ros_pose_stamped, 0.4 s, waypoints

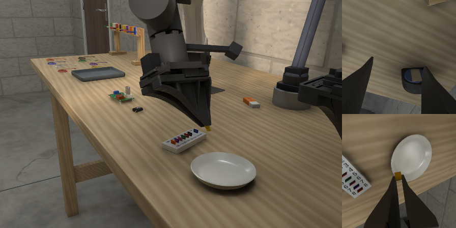R 408 42 74, 13 45 -89, 10 88 46, 10. L 398 293 116, -4 -2 -100, 5 100 -2, 75. Camera 772 351 260, -64 -69 -35, -74 68 2
right_pose: {position: {x: 0.4085, y: 0.0422, z: 0.0735}, orientation: {x: 0.065, y: 0.969, z: 0.234, w: 0.052}}
right_gripper: {position: 0.0100}
left_pose: {position: {x: 0.3985, y: 0.2931, z: 0.1160}, orientation: {x: -0.026, y: -0.999, z: 0.011, w: 0.017}}
left_gripper: {position: 0.0750}

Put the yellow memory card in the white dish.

right_pose: {position: {x: 0.4343, y: 0.0782, z: 0.0605}, orientation: {x: 0.103, y: 0.952, z: 0.286, w: 0.020}}
right_gripper: {position: 0.0062}
left_pose: {position: {x: 0.3985, y: 0.2930, z: 0.1159}, orientation: {x: -0.026, y: -0.999, z: 0.011, w: 0.017}}
